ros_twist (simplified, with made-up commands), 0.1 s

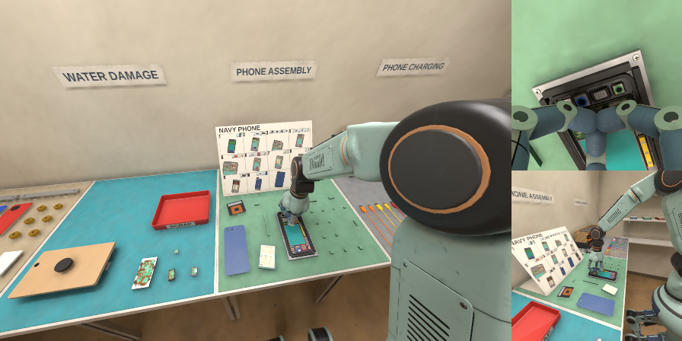R 424 4 19, 5 5 -100, -78 -62 -7, 0, tips 0 -8 133, 7 4 133, -7 3 134. Base. Camera 64 196 576, 76 -12 -64, -16 -99 0

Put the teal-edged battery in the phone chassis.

twist: {linear: {x: -0.001, y: 0.000, z: 0.014}, angular: {x: 0.00, y: 0.00, z: 0.00}}
gripper: {position: 0.000}
thumb: {thumb_x: 0.000, thumb_y: 0.000, thumb_z: 0.000}
index: {index_x: 0.000, index_y: 0.000, index_z: 0.000}
middle: {middle_x: 0.000, middle_y: 0.000, middle_z: 0.000}
cmd_vel: {linear: {x: 0.000, y: 0.000}, angular: {z: 0.00}}
